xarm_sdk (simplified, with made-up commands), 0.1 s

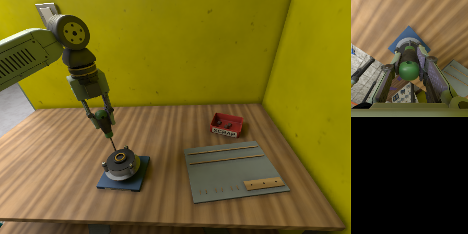R 671 200 213, 0 0 -100, 84 -54 0, 31. Base. Camera 359 -165 511, 75 30 -58, 33 -94 -6
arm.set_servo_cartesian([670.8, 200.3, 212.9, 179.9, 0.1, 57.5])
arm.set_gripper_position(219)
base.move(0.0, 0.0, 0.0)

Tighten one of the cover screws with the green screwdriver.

arm.set_servo_cartesian([674.3, 203.1, 234.9, 179.9, 0.1, 63.0])
arm.set_gripper_position(153)
